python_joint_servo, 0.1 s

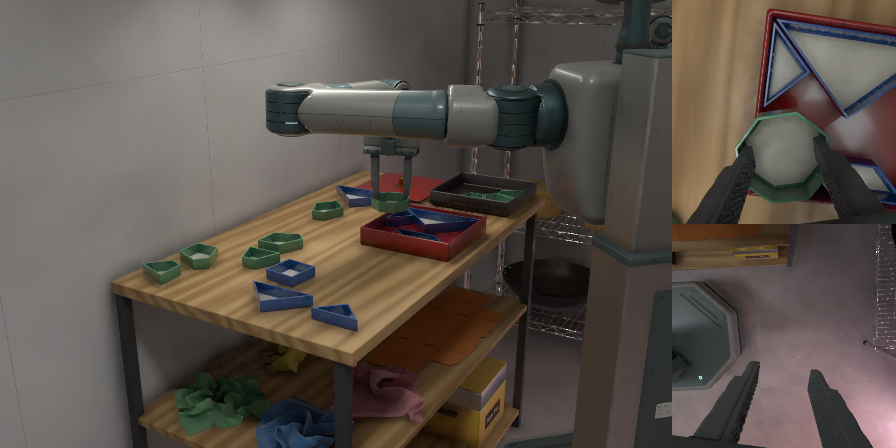R joints 126 64 -111 132 -70 89 32, 421 -319 228, 0 0 -100, 55 -84 0, 52. L joints 94 71 -96 131 -90 88 31, 436 363 97, -1 1 -100, -49 -87 0, 63. Torso joints 628. Base. Camera -1235 878 637, 92 -21 -33, -22 -97 -1
right.servo_j([2.207, 1.124, -1.929, 2.312, -1.228, 1.556, 0.557])
right.gripper.move(0.052)
left.servo_j([1.638, 1.246, -1.668, 2.291, -1.576, 1.540, 0.537])
left.gripper.move(0.063)
torso.move(0.628)
base.move(0.000, 0.000, 0.000)

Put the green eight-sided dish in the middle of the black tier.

right.servo_j([2.207, 1.125, -1.929, 2.313, -1.228, 1.555, 0.556])
left.servo_j([1.629, 1.058, -1.661, 2.225, -1.576, 1.526, 0.755])
left.gripper.move(0.070)
